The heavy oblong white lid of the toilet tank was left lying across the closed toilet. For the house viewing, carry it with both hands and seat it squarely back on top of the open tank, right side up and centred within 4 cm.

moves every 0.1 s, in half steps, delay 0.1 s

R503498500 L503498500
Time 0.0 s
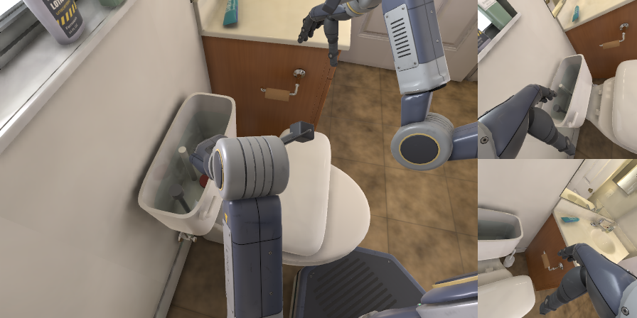C558 R543601392500600500449500586096t515488623i521606624m504606625r487607622l472604602e582603321 L488612311500600500551500414096t515512623i521394624m504394625r487393622l472396602e495611229

R503504500 L503502500
R503516500e500516500 L503514500e499516502
R503530500e499532502 L503530500e497532500
R503542500e500542500 L503542500e500542500
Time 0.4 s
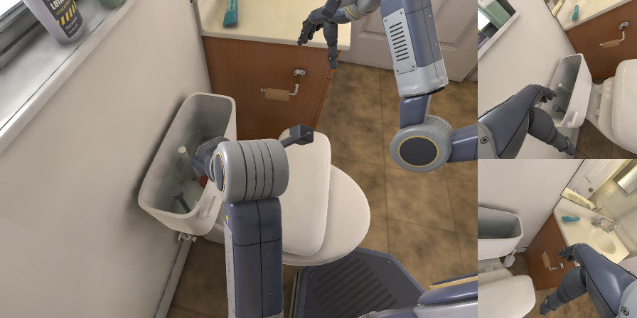C558 R543605392500600500449500586096t515488623i521606624m504606625r487607622l472604602e582606321 L488616311500600500551500414096t515512623i521394624m504394625r487393622l472396602e495615229

R503550500e504546498 L501550498e510548497
R503546500e504544498 L501546498e507546498
R504536498e500538500 L503538500e499538502
R501536498e499538502 L503536500e499538502
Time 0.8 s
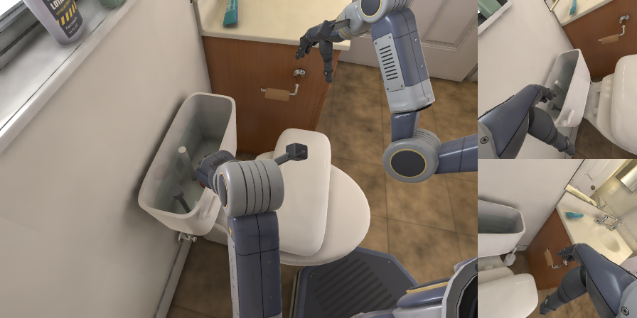C558 R543615392500600500449500586096t515488623i521606624m504606625r487607622l472604602e582616321 L488626311500600500551500414096t515512623i521394624m504394625r487393622l472396602e496624229

R501538498e500540500 L503538500e499540502
R503538500e499540502 L501538498e499540502
R503538500e499540502 L501538498e497540500
R503532500e498536503 L503532500e492534504
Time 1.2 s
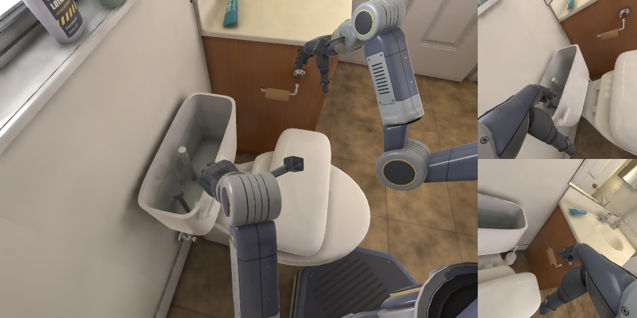C558 R543624392500600500449500586096t515488623i521606624m504606625r487607622l472604602e582625321 L488635311500600500551500414096t515512623i521394624m504394625r487393622l472396602e496634229

R503518500e496524505 L503518500e488522506
hold
hold
hold
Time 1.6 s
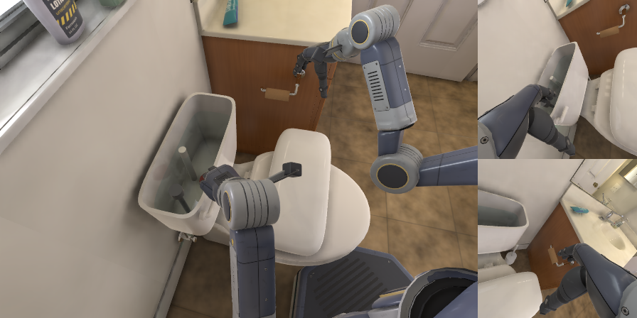C558 R543626392500600500449500586096t515488623i521606624m504606625r487607622l472604602e581628322 L488637311500600500551500414096t515512623i521394624m504394625r487393622l472396602e495637230

hold
hold
R507508500496506505500t500507501i500493501m500492500r500493500l500495503 L506500492502494494500t500493501i500507501m500508500r500508500l500505503
R516518502490514510500t500512501i500488501m500488500r500488500l500491505 L510500483505486486500t500489501i500512501m500512500r500512500l500509505
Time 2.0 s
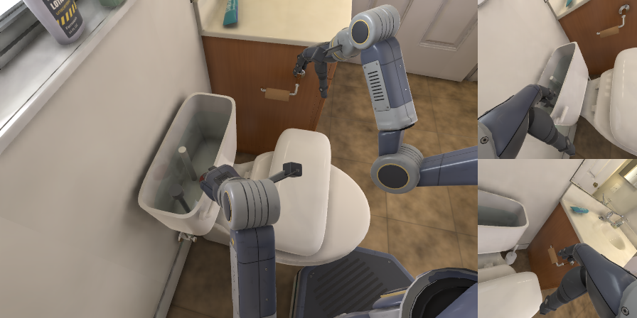C558 R543626392500600499450500586096t515488623i521605624m504606625r487606622l472604602e582628322 L488638311501600500551500414096t515512623i521395624m504394625r487393622l472396602e495636230

R525526504486520515500t500512501i500487501m500488500r500488500l501491504 L517504475507480480500t500488501i500512501m500512500r500512500l501509504
R529532505484522518500t500505501i500498500m500499500r500494500 L519510469507476478500t500495500i500504500m500505500r500505500l501504502
R536542505483524520500t501520501i500491501m500495500r500495500l500496501 L521522466508474476500m500501500r500504500l500503501
R544548505483524520500t500505500i500499500m500498500r500497500l500498501 L522530461508474476500t500489501i500505500m500503500
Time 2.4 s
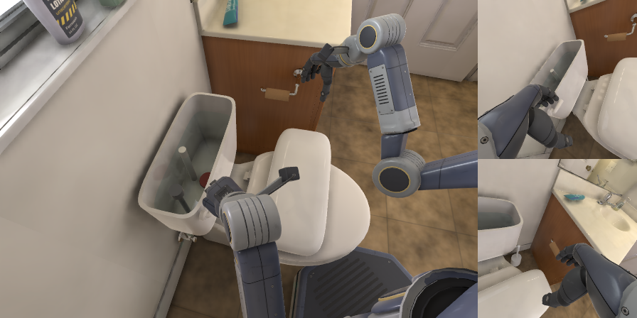C558 R548633393487599489463505593078t515501625i521593626m504595625r488594622l473594607e583631320 L492639306516598507564495423078t515500624i521407626m504406625r488406622l473405607e502642227

R545550504483524520500t501519499i500490500m500493500 L521536463507474475500t500498500i500502500l499500500
R545552504483524520500t499492499i500502499m500498500 L518542466507476475500t500490500i500504500m500503500l500500501
R544552505483524520500 L516546469508476476500t500503499i500499500m500501500
R546550505484524518500 L516546472508474476500e636538565
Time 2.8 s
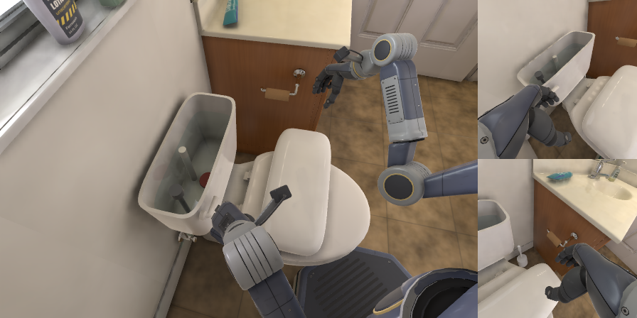C558 R557644394470593480480514597063t515511625i521588626m504590625r488591622l472592608e589638317 L496648298533593518576486437067t515492625i521411626m504409625r488408622l472406607e524652226

R546550505482524517500i500501500 L514548475508474476500m500499500e635524600
R545552504481524518500 L513550477508474476500e618506602
R543552503483524520500 L511552478507476475500e591490582
R543550503484524518500 L511556478507476475500e571484556
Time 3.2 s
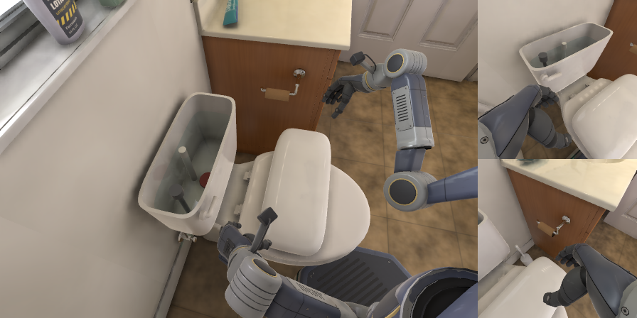C558 R566656395452584475495526597072t514503625i521590625m504590625r488591622l473592608e593643314 L499659293545583533584474452073t515497624i521409626m504409625r488408622l472409608e553658245

R542552501484524518500 L508554479508474476500e555484537
R542554501483524520500 L509556482507476475500e542486521
R540554503481524518500 L508556483507476475500e532488511
R539554502482524517500e510508490 L508554483508474476500e528490503
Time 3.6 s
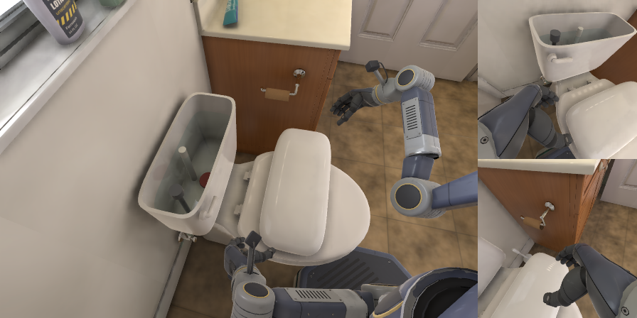C558 R575667395436573475508539592072t514503625i521590625m504590625r488591622l473592608e598646311 L501671290553571547585459466073t515497624i521409626m504409625r488408622l472409608e567654254

R537556501484524518500 L506556485508474476500e524492498
R534556501484524518500 L505556486508474476500e518494503
R532558501483524520500 L507556488508474476500
R530560500481524518500 L507556488507474475500
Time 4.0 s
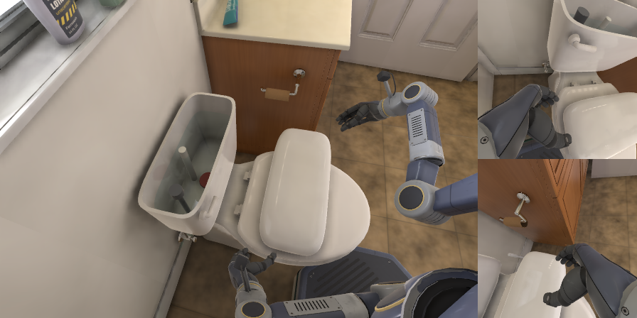C558 R583681396420557480519554582072t514503625i521590625m504590625r488591622l473592608e602649309 L503685287554555564580443482073t515497624i521409626m504409625r488408622l472409608e573652256

R527560501482524517500 L506556489507474475500e506496505
R523562500484526518500 L504556491508474476500e504498498
R517564500484526518500 L506556492508474476500
R513564500484524518500 L508558493508474476500
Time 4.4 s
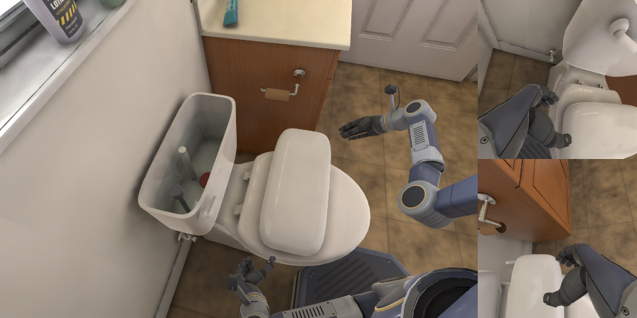C558 R587693397411545489524566571072t514503625i521590625m504590625r488591622l473592608e604650308 L504695286550542575572431491073t515497624i521409626m504409625r488408622l472409608e574651257

R507564500482524517500 L506558495508474476500
R503564500481524518500 L505556496507474475500e496502495
R496556499483524520500 L506548499507476475500e496502492
R491546498484524518500 L506542502508476476500
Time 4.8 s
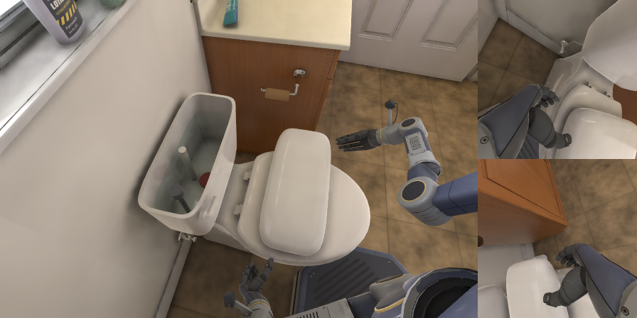C558 R588707397405530500525579556072t514503625i521590625m504590625r488591622l473592608e604650310 L505708286541528587557418500073t515497624i521409626m504409625r488408622l472409608e573652257

R491534498486520515500 L506532502507478480500
R494522498490516510500 L504522501504484485500
R497510498494508505500 L502510501502492491500
R498502499
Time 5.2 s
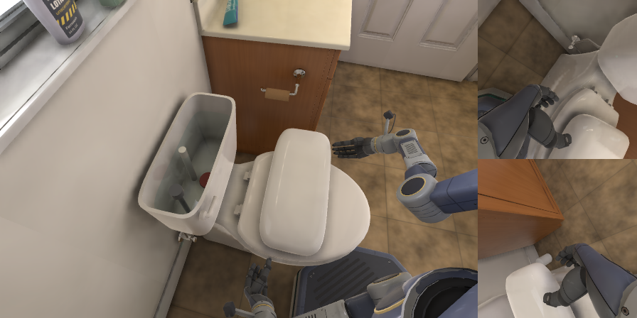C558 R586714397403521511524586545072t514503625i521590625m504590625r488591622l473592608e604649312 L505714286531519593545411503073t515497624i521409626m504409625r488408622l472409608e572652258

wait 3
L501500498
hold
hold
R501498498
hold
hold
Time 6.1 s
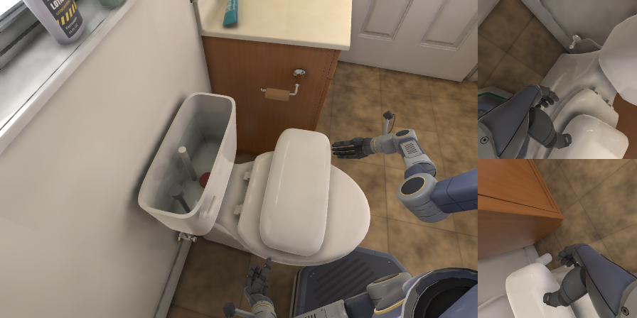C558 R586714398403521511523587544072t514503625i521590625m504590625r488591622l473592608e604649312 L505714286531519593545411503073t515497624i521409626m504409625r488408622l472409608e572652258

R473494499
R447488500t501503500i500496500m500496500r500496500l500493501e474490491
R447488500t501504500i500495500m500495500r500495500l500492501
R462492501i500495500m500495500r500495500l500493501
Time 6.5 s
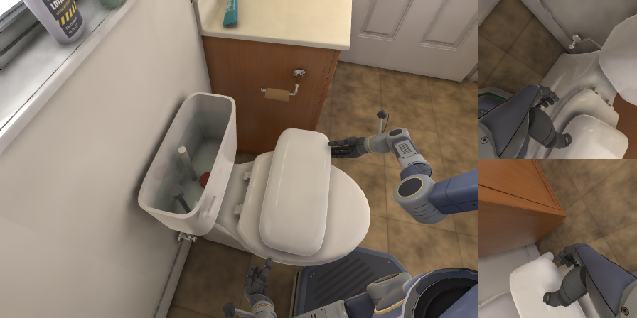C558 R577712398403521511523587544066t515505625i521587625m504587625r488588622l473586609e600647311 L505714286531519593545411503073t515497624i521409626m504409625r488408622l472409608e572652258

R480494500t500504500i500495500m500495500r500495500l500495500
Rt500504500i500499500m500495500r500495500l500495500
Rt500504500i500499500m500495500r500495500l500496500
Rt500504500m500495500r500495500l500495500
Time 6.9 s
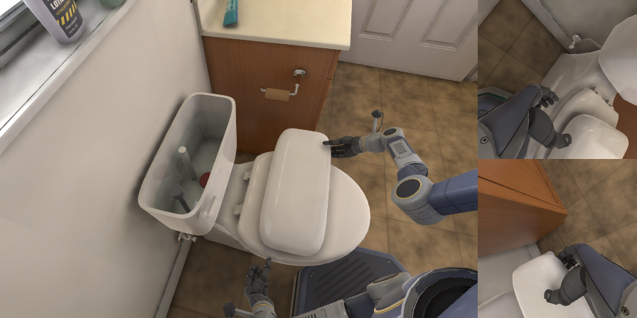C558 R575712398403521512524587544060t515509625i521587625m504582625r488582622l473580609e599647310 L505714287531519593545411503073t515497624i521409626m504409625r488408622l472409608e572652258

Rt500504500i500499500m500498500r500495500l500495500
Rt500504500i500499500m500500499r500495500l500495500
Rt500504500m500500499r500495500l500495500
Rt500504500r500495500l500495500
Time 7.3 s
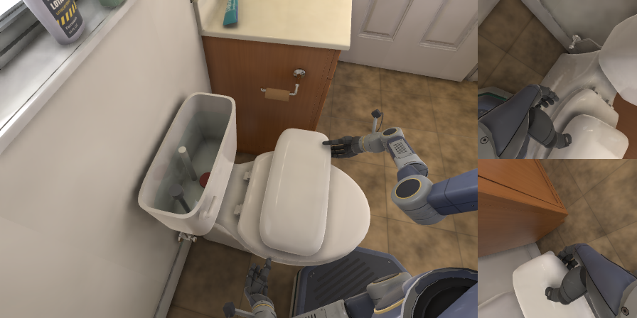C558 R575711398403521511524587544055t515515625i521588625m504581625r488575622l472573609e599647310 L505714286531519593545411503073t515497624i521409626m504409625r488408622l472409608e572652258

R498498499t500504500i500499500m500500501r500495500l500495500
R498494499501500498500t500504500r500495500l500495500
R498482499501500496500t500505499i500496500m500499500r500506500l500511500
R498470499500500493500t501522495i500485500m500493498
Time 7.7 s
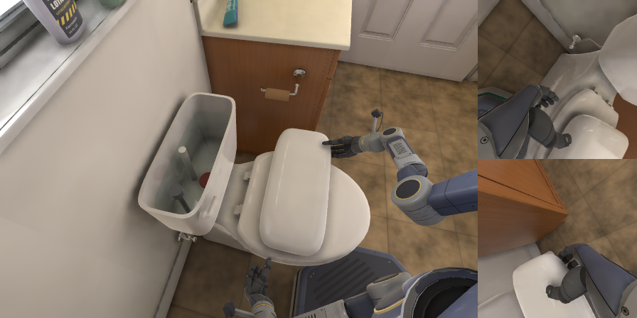C558 R575711398403523511525586544053t515519624i521591625m504584626r487576623l472571610e598647309 L505714287531519593545411503073t515497624i521409626m504409625r488408622l472409608e572652258

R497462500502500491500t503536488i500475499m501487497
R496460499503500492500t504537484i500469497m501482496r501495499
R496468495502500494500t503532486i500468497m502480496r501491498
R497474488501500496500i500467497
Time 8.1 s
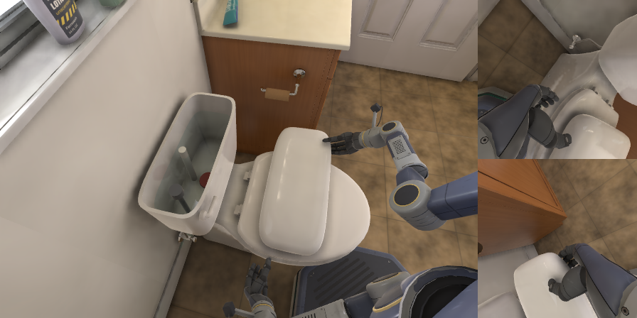C558 R574706398405528511530585544045t517529622i520592625m503587626r487581622l472581609e597646306 L505714287531519593545411503073t515497624i521409626m504409625r488408622l472409608e572652258

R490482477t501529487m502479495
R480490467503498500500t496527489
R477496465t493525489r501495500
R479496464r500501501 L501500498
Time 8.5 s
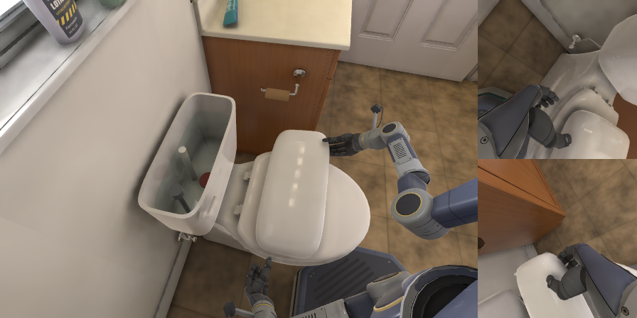C558 R572704392405530512532584544023t520542619i519581625m503580625r488575621l472581609e596646299 L506714287531519593545411503073t515497624i521409626m504409625r488408622l472409608e572652258

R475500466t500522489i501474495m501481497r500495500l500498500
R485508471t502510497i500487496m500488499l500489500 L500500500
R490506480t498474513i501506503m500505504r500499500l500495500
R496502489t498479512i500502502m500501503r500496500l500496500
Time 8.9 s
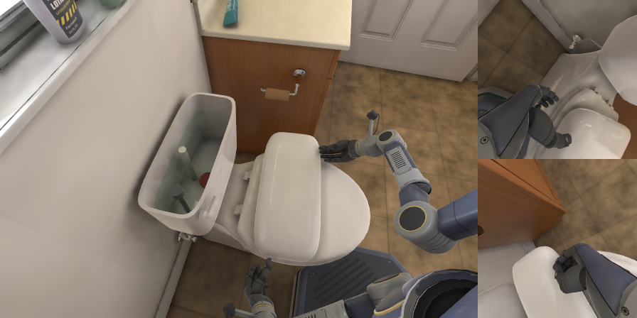C558 R567704386405529512532584545000t517554615i521563624m504562623r488570621l472573609e595646293 L505714287531519593545411503073t515497624i521409626m504409625r488408622l472409608e572652258

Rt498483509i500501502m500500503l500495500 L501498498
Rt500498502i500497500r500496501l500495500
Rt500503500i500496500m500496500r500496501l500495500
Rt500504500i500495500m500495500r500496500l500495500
